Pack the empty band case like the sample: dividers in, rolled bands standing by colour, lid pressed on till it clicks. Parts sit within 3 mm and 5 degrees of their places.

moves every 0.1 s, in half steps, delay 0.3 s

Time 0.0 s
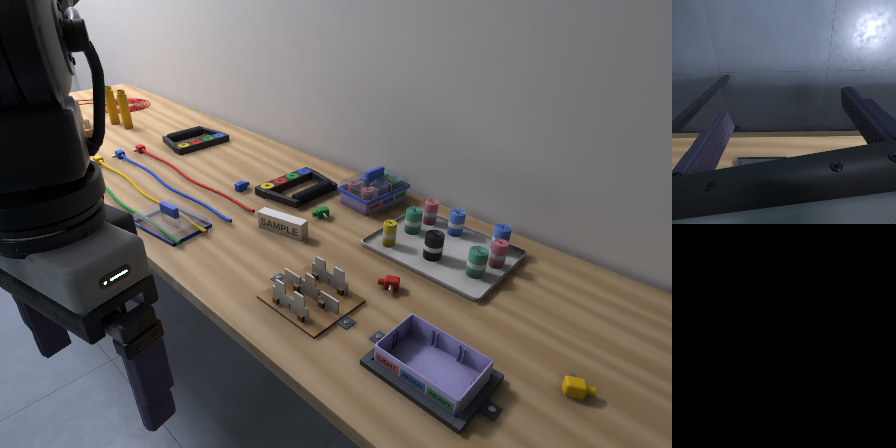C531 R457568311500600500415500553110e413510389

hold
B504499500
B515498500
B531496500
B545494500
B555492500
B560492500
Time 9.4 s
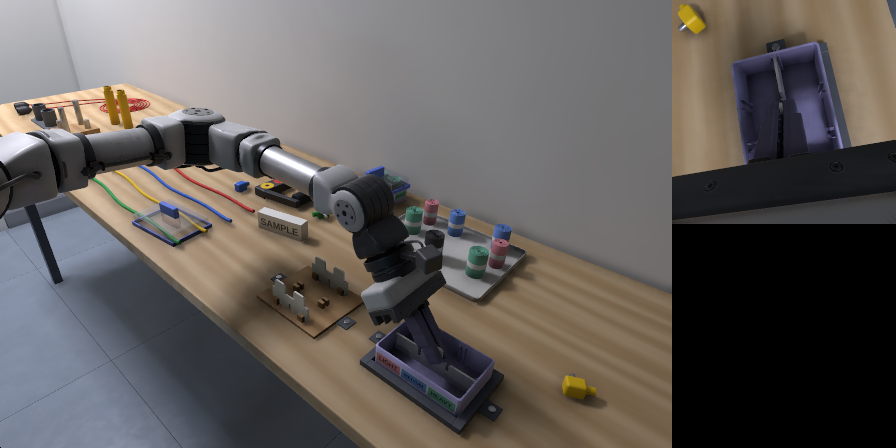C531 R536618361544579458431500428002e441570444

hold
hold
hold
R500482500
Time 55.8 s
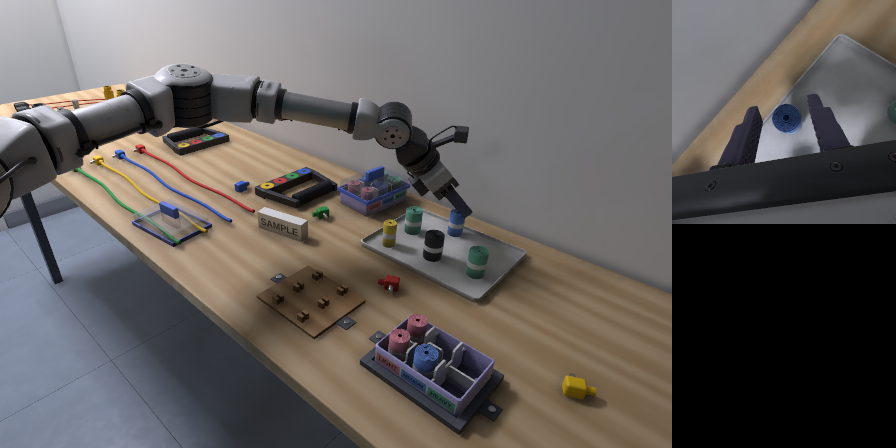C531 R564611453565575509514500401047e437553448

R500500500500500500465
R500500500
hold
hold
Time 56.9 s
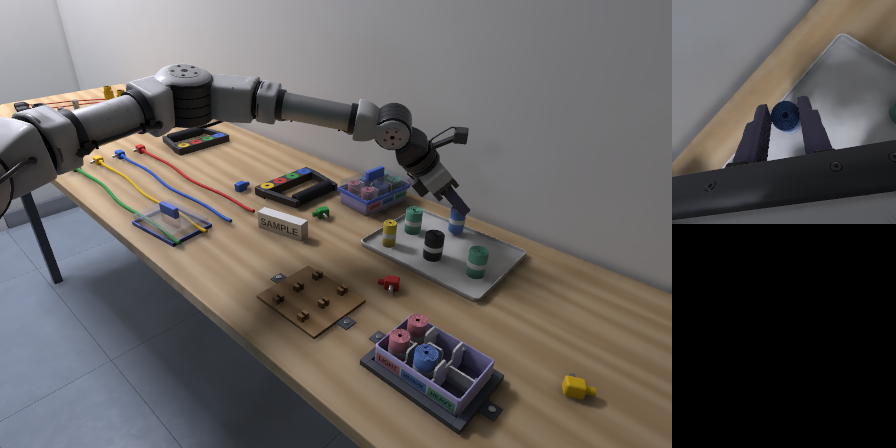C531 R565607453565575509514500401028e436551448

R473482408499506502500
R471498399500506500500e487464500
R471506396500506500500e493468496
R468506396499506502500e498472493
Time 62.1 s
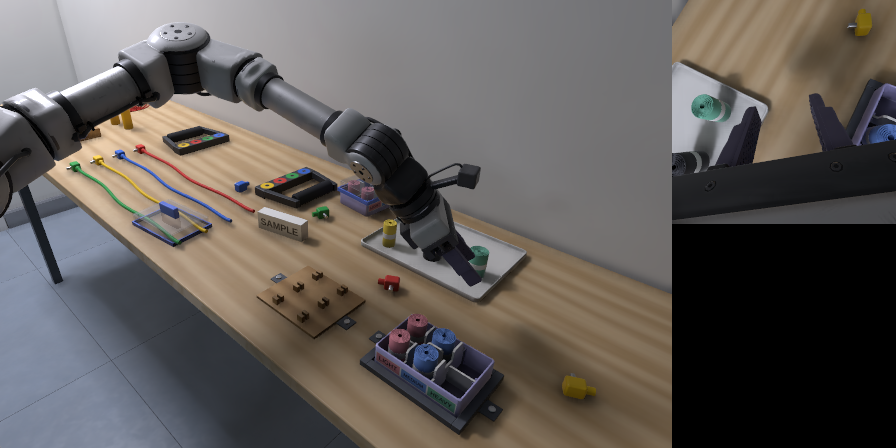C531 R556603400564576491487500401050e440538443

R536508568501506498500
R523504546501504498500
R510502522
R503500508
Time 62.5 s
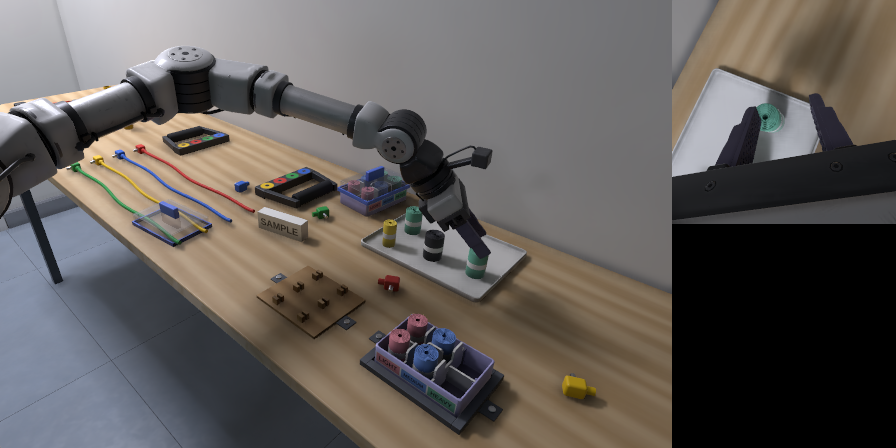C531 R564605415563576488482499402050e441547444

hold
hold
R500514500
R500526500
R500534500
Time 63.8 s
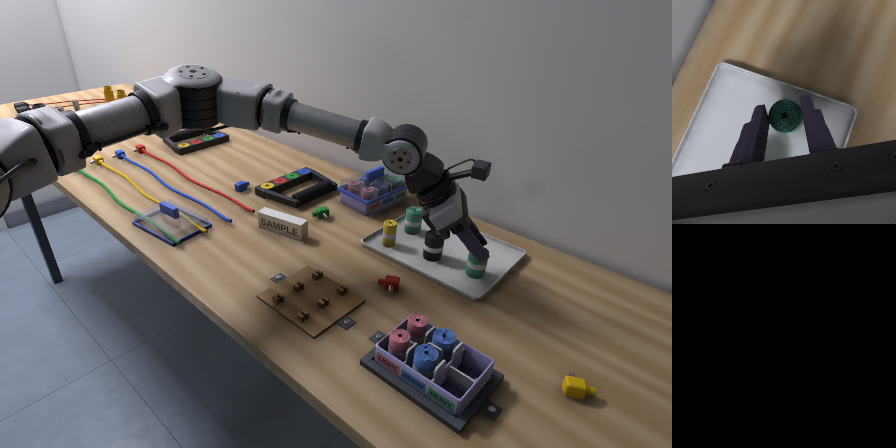C531 R566613418563576487480500402031e441552444

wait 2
R500482500
R500462500
R498432499
R497416492
R484430460
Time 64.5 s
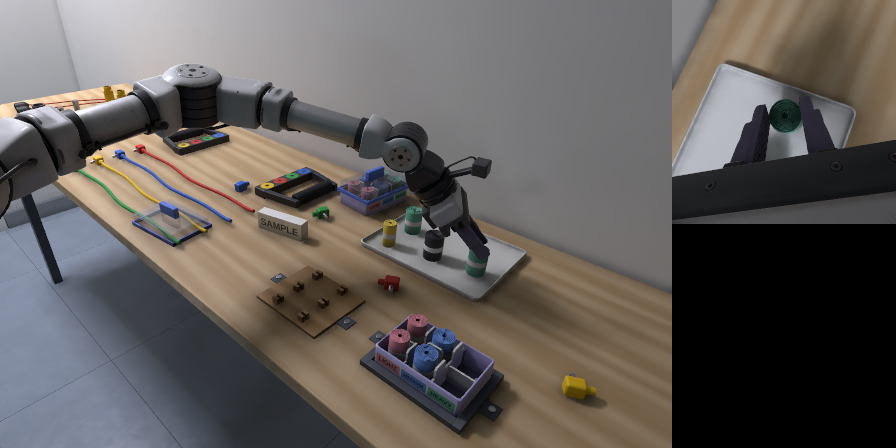C531 R566609418563576487481500402031e441551444

R470462424
R463488402
R460500397
R459506394
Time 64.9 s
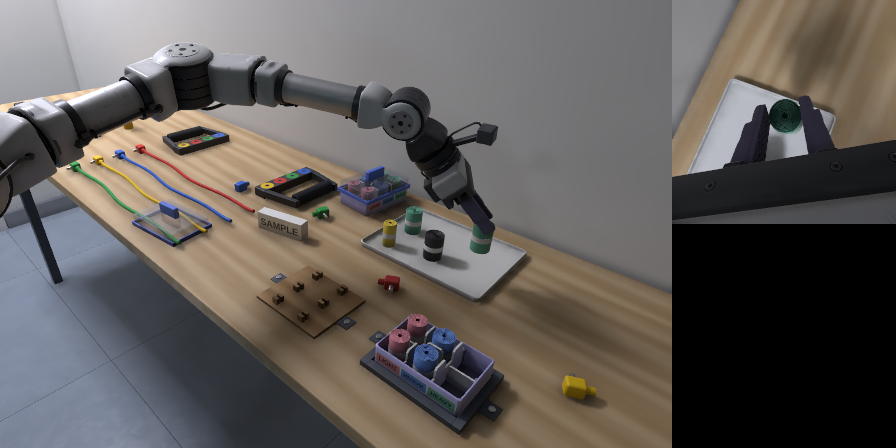C531 R563596410563576487481500402031e439541444

R459506394500500503500
R458506395e518466473
R458506395e522488477
R458506395e526512482
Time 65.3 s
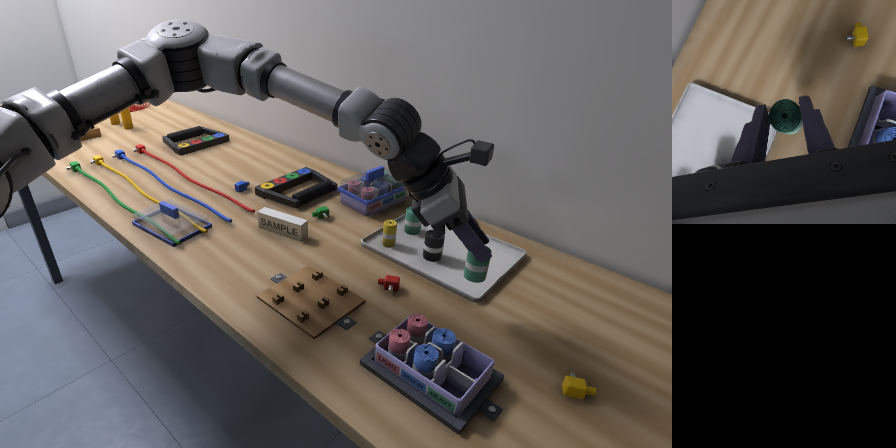C531 R553596386563577488481500402031e441534441

R460506397
R461504401
R465504409
R473504430
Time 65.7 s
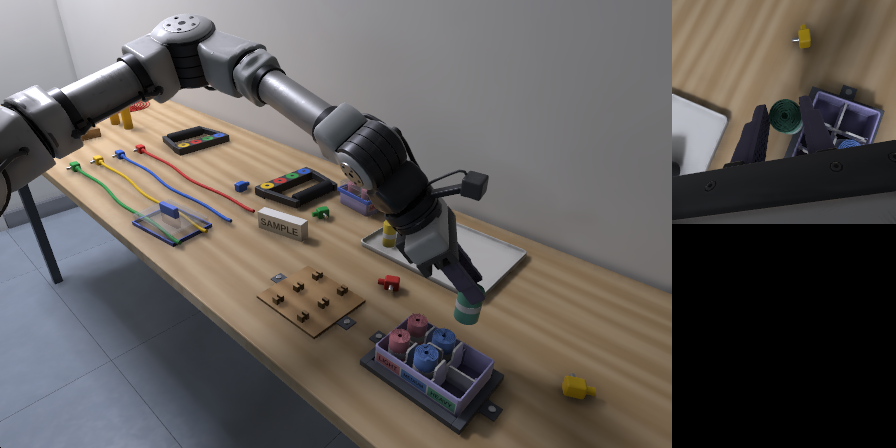C531 R546597367563577488481500402031e446533436

R484502454
R493500478
R497500492
hold
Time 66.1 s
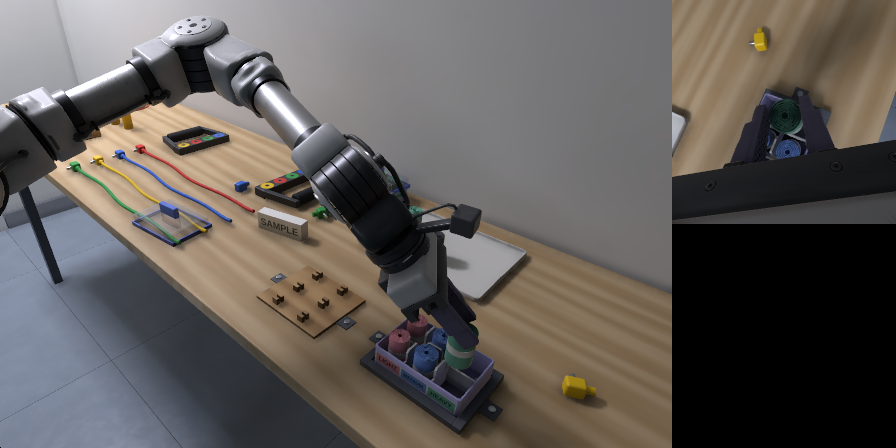C531 R540598352563577488481500402031e451533430

hold
R500518500500498500500
R498536499
R498554499e510524498
R500558500
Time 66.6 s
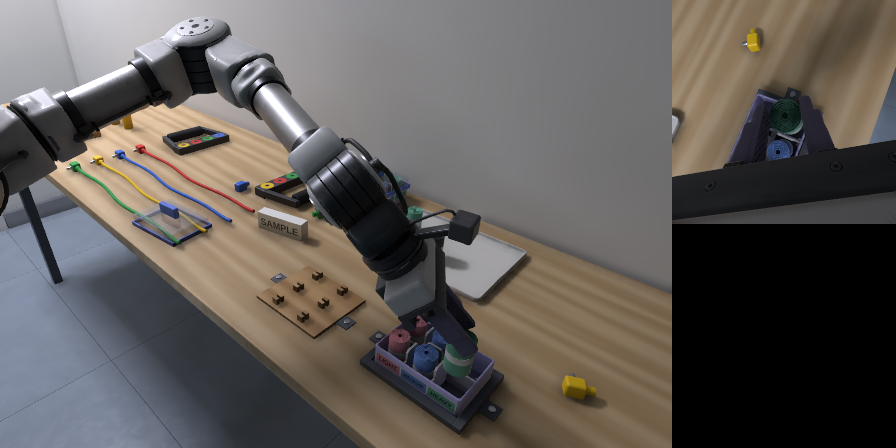C531 R540599351563577488482500402031e452534429

R500550500
R500534500
R500518500
R500506500
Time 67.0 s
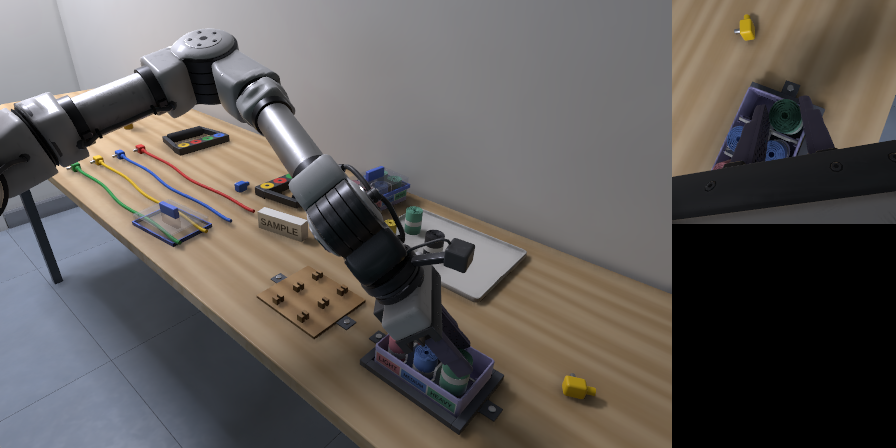C531 R540610351563577489482500402031e454539429

hold
hold
hold
hold
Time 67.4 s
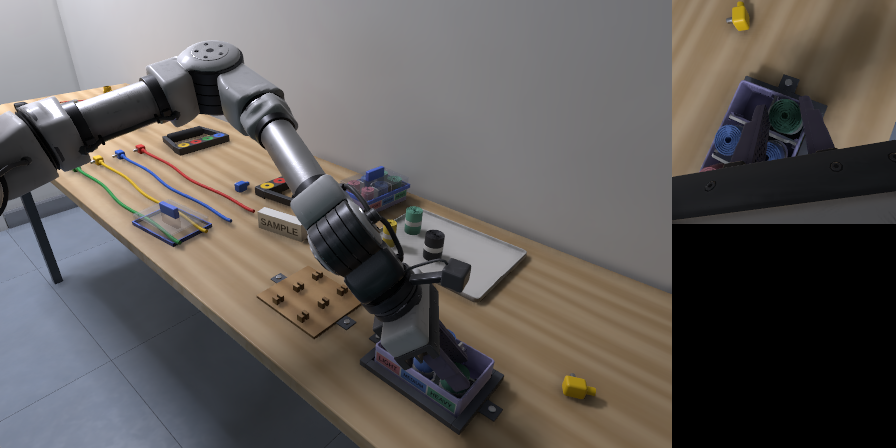C531 R540612351563576489482500402031e455541429

hold
hold
R500502503500500500510
R500502503500500500506
hold
R500500500
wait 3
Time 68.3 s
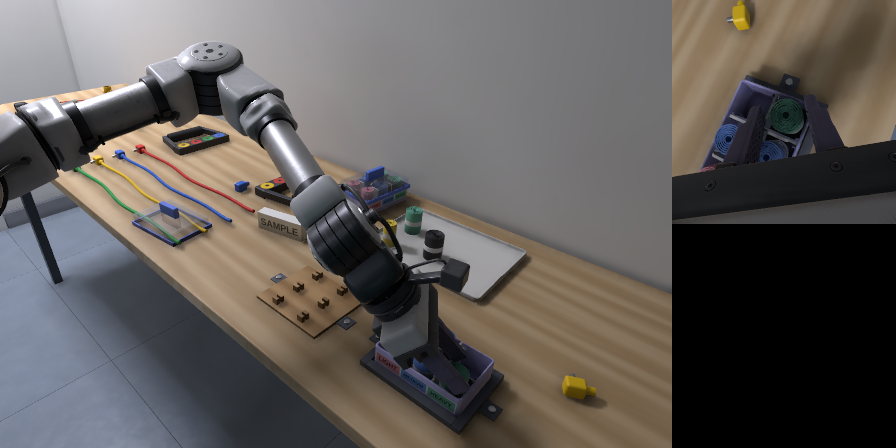C531 R540612351563576489482500402040e454541429

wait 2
R500482500
R500462503500500500513
R500448524500498500500
R501446551500496500500e465462525
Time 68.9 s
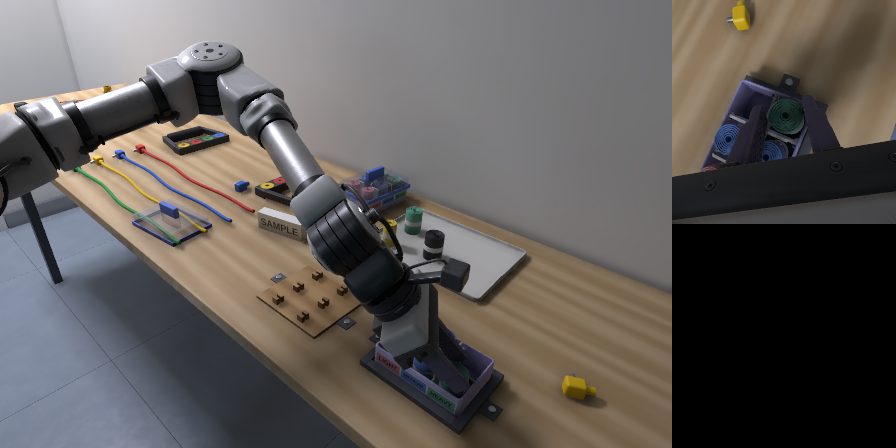C531 R540611351563576489482500402037e454541429

R503466582500494500500e453470539
R506490603500492500500e448490548
R506504613500492500500e444498550
R504506615500492500500e444502547
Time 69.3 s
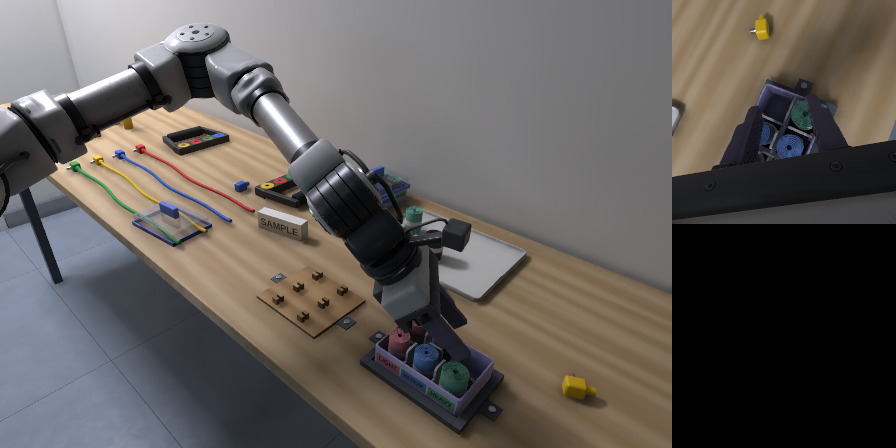C531 R540601360564576490484500401050e448534434

R504506615500492500500e445502542
R504506615500492500500e449504538
R504506615500492500500e449502535
R504504615500490500500e454504529
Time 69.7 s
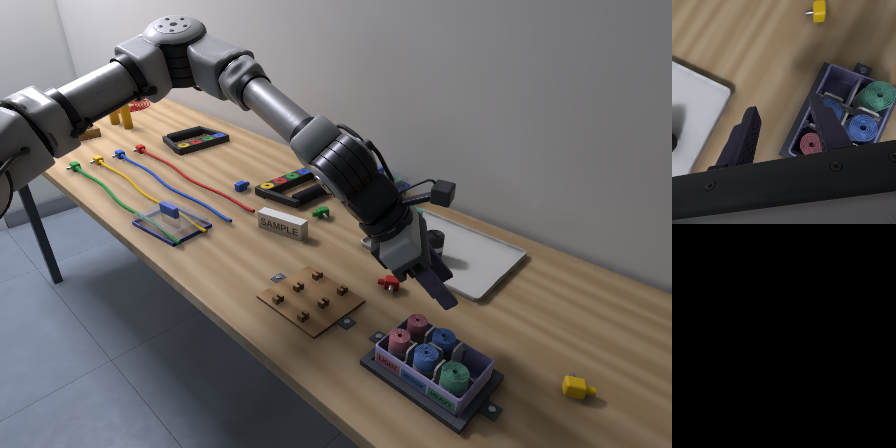C531 R541602384564576494490500400050e436534444

R504504615500490500500e455508528
R504506615501492498500e461510524
R504506615501492498500e463510521
R504506615500490500500e469512518
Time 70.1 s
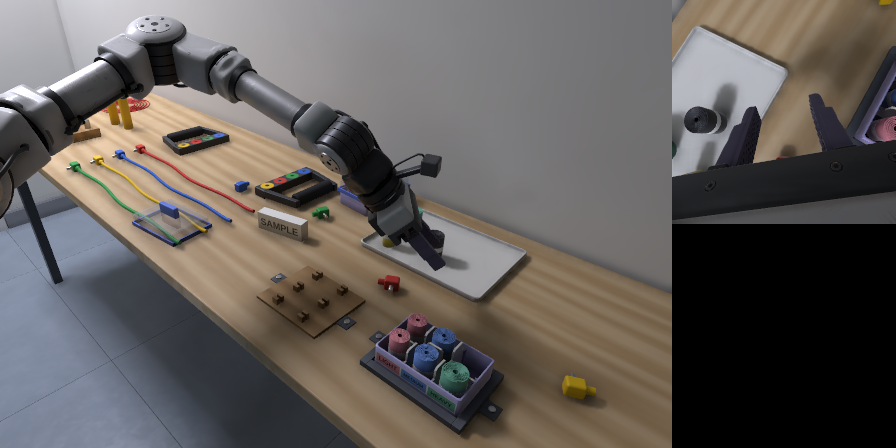C531 R542603408564577498497500400050e427535450

R504504615500490500500e473516516
R504504615500492500500e477518515
R506504610501492498500
R505504599501492498500
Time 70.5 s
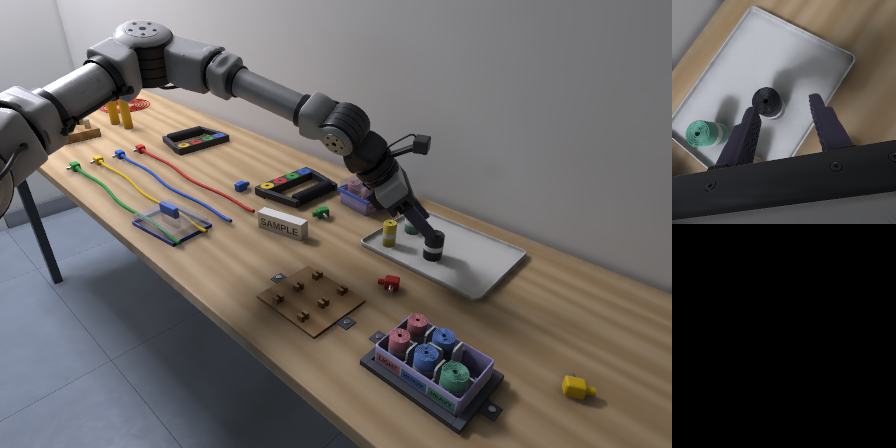C531 R542605432565576502503500400050e420538454

R503502576500494500500
R501502551500496500500
R502502525
R501500508
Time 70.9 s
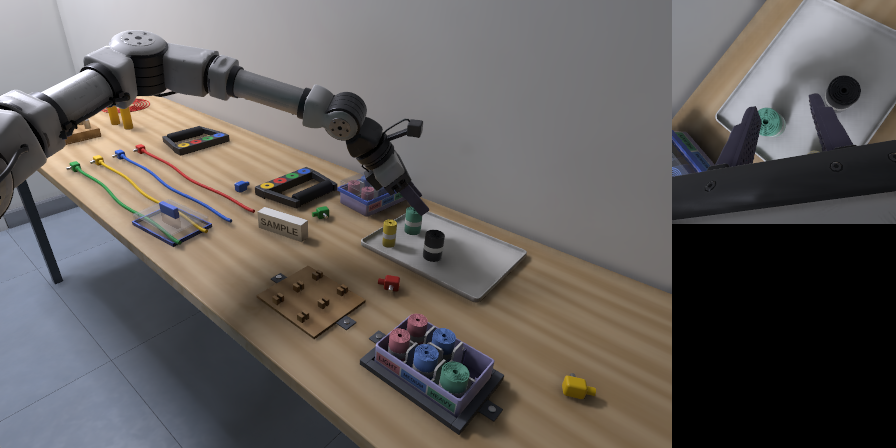C531 R543606452564576505508500400050e417542457

hold
hold
R500514500
R500526500
R500532500
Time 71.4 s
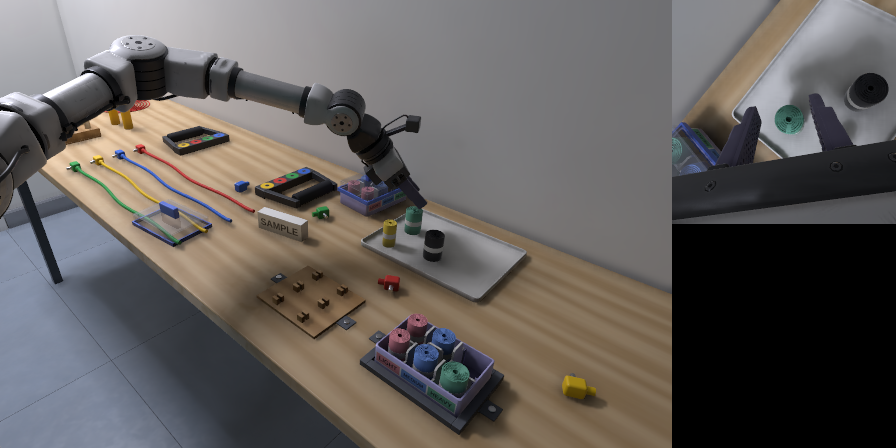C531 R543606456565576506508500400050e417543457

R500526497498500499460
R498518499500500500460
R500508500500500500460
R500502500500500500460
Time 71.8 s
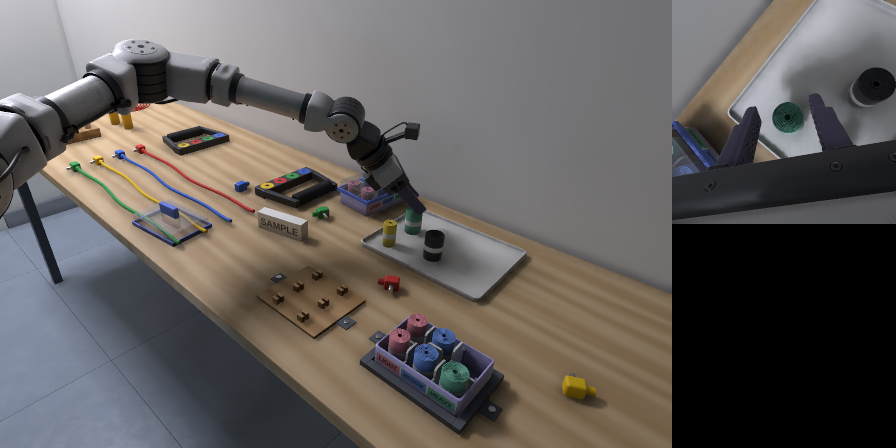C531 R543611456565576506508500400050e417546457

R500502500500500500467
hold
hold
hold
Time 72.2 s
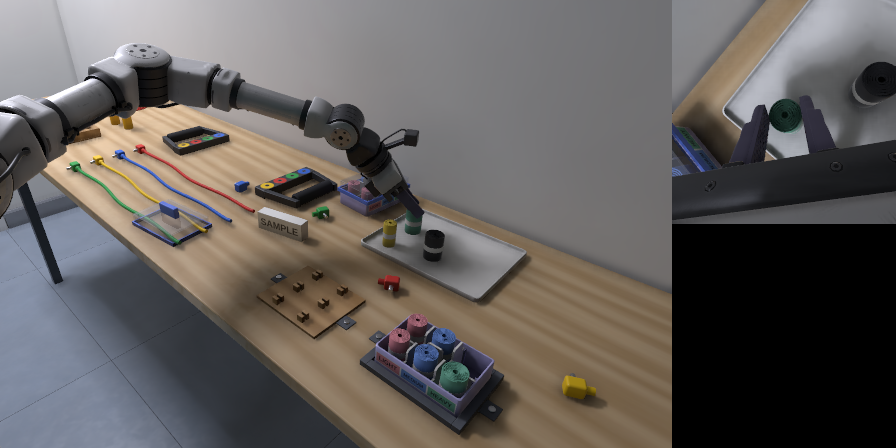C531 R543612456565576506508500400031e417546457

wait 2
R500484500
R500462500
R501430498
R501414490
R501430456500502500500
R504460419500504500500
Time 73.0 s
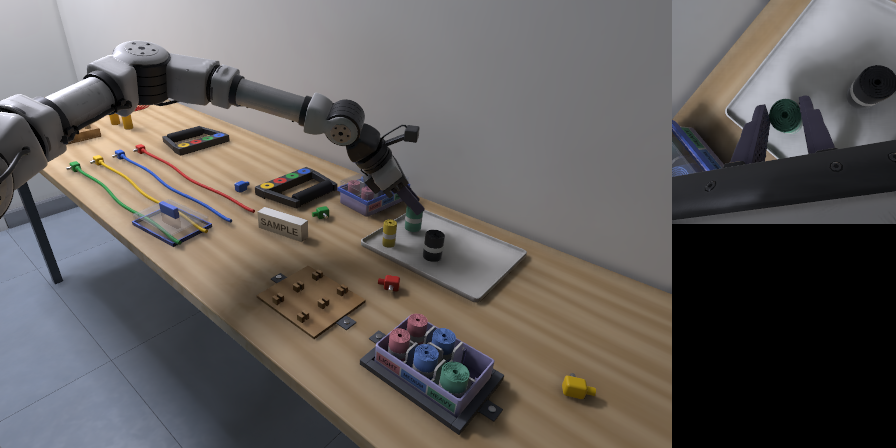C531 R543607456565576506508500400031e416543457

R506486395500506500500
R504500388500506500500
R503506386499506502500
R503506386499506502500e534476476
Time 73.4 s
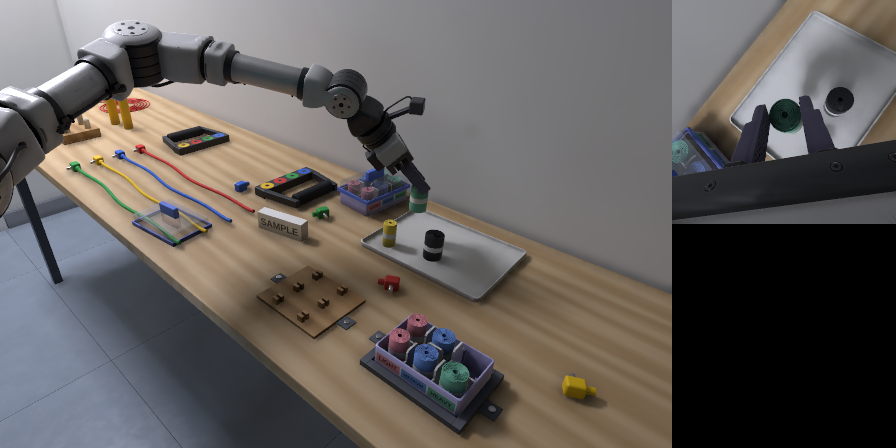C531 R544595441565576504506500400031e418535454

R506506386500506500500e539484476
R506504386500506500500e540514484
R506504386500506500500e543522484
R504506388500506500500
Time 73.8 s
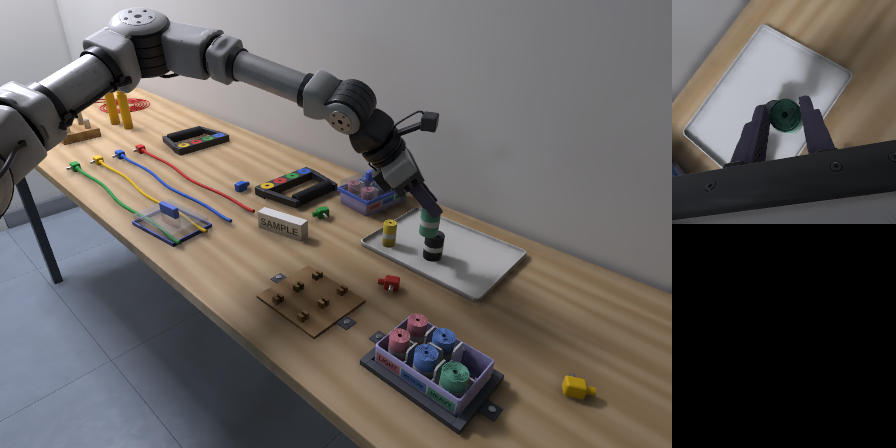C531 R544596421565576502503500400031e425531450

R503504386498506499500
R504504388499504502500
R504504388499506502500
R504504388500506500500
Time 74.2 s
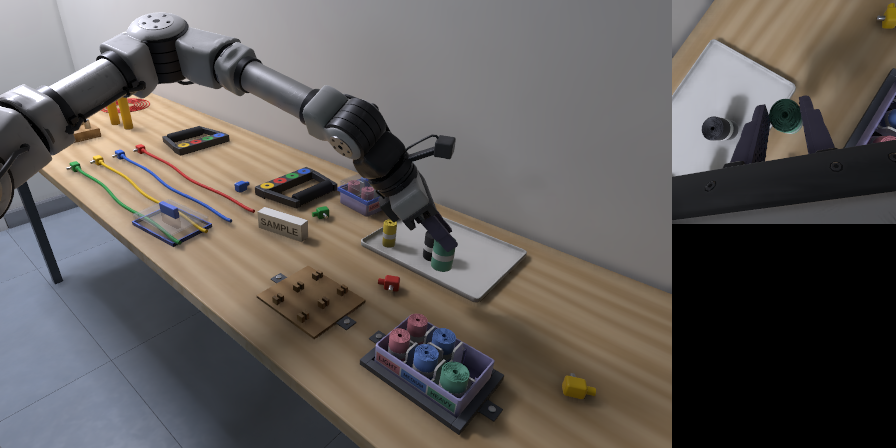C531 R546597397565576499498500400031e435534445

R503504395500506500500
R504504403e550498451
R503502426500504500500
R502500449
